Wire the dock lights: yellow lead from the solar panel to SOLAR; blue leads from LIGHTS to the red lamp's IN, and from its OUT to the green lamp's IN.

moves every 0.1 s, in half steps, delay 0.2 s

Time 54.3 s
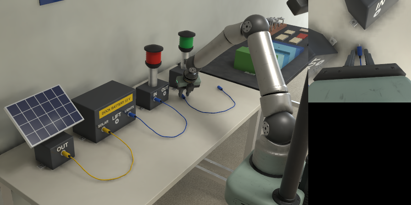C528 R545719678488589543596500528028e600607603

R500500500
R500500500500500500472
R500500500
hold
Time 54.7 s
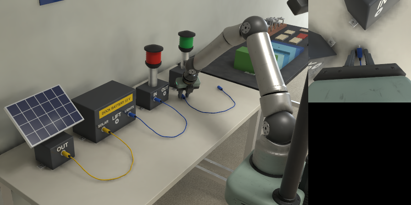C528 R544721679488589544596500528028e600609605

hold
R500498500
R499490499500494500500
R499478499500486500500
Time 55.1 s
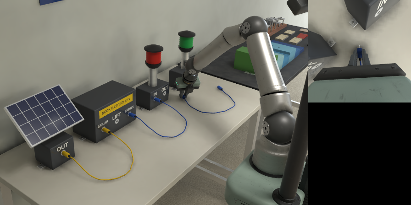C528 R544721679488589544596500528013e600609605

R497466495500476500500
R491460489500468500500
R482466478500466500500
R474476469499466501500
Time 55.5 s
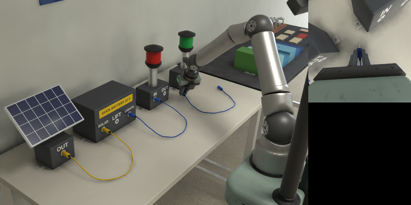C528 R543715678482589542591500541013e604607604

R466486460499466501500
R460494451500466500500
R457498446500468500500e514504505
R460500449500470500500
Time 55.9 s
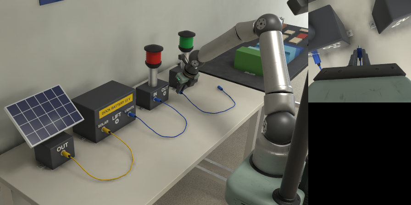C528 R537710670471589535578500563013e612606604

R472500462500474500500
R479500473500482500500
R491500486499492501500
hold
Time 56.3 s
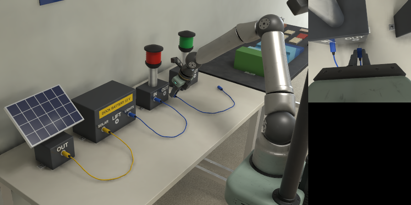C528 R530710660465589529563499578013e615607605

hold
R492500506501500501500
R484502512503500503500
R482502514
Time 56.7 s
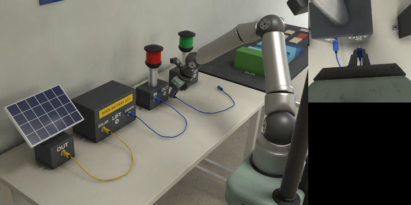C528 R529710659464589528561500579013e615607605

R485500514501500501500
R487500512
R485500511501500501500
R482498514
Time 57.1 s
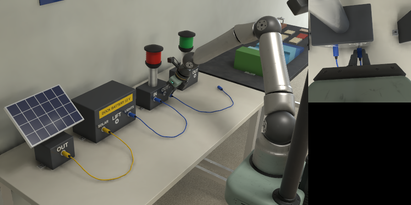C528 R525710662463588529561500579013e613609607

R477500517
R476500518503500505500
R476500518
hold
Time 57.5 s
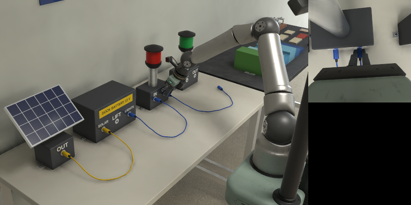C528 R523710664463589528561500579013e612611609

hold
R484500512504498504500
R491500508503498503500
R497500503501500501500
R501500499
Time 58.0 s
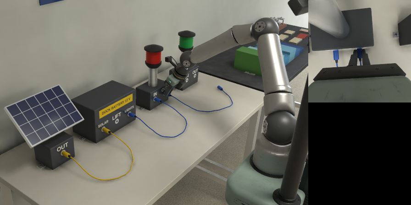C528 R523710664464589528561500579013e611611609

R503500497500500500500
hold
hold
R500500500500500500500
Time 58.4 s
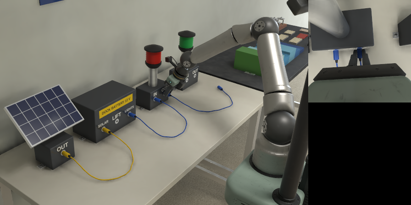C528 R523710664463589529561500579013e611610608

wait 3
R500500500500500500519
hold
R501498499
R507490495500504500500
